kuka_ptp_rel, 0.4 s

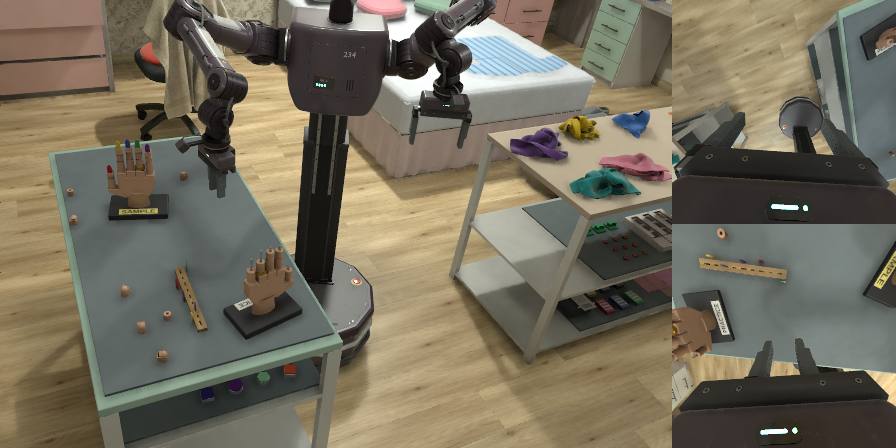R joints 124 40 -131 87 -74 26 4, 544 -293 1086, 0 0 -100, -80 -60 0, 31. L joints 147 24 -140 81 -84 52 126, 524 243 1268, 0 0 -100, 0 -100 0, 110. Torso joints 800. Base. Camera 1881 -85 1978, -81 6 -59, 1 99 10

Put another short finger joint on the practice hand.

R: PTP_REL {A1 0.11, A2 3.38, A3 -1.55, A4 -0.68, A5 -0.08, A6 -1.02, A7 -2.07}
R: GRIP(36.4)
L: PTP_REL {A1 0.21, A2 0.02, A3 0.23, A4 0.35, A5 -0.08, A6 -0.06, A7 0.31}
